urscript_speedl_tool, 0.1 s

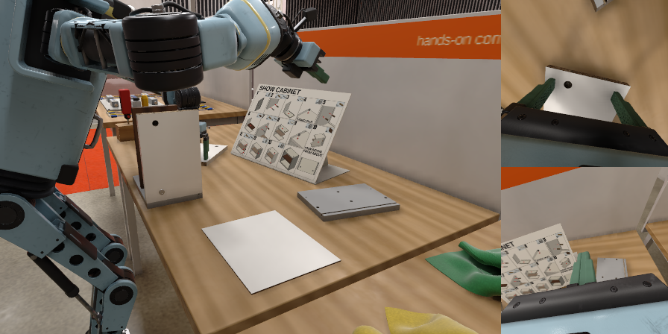R 181 55 831, 72 51 47, 54 0 -84, 0. L -215 351 1124, 0 100 0, -97 0 25, 105. Base. Camera 1139, 0 33 94, 100 -1 0

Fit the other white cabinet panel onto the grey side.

speedl(in_tool([0.000, 0.000, 0.000, 0.00, 0.00, 0.00]), a=5) # right
rq_move(255) # right
speedl(in_tool([0.034, -0.110, -0.001, 0.00, 0.01, -0.96]), a=5) # left
rq_move(10) # left
set_base([0.000, 0.000, 0.00])
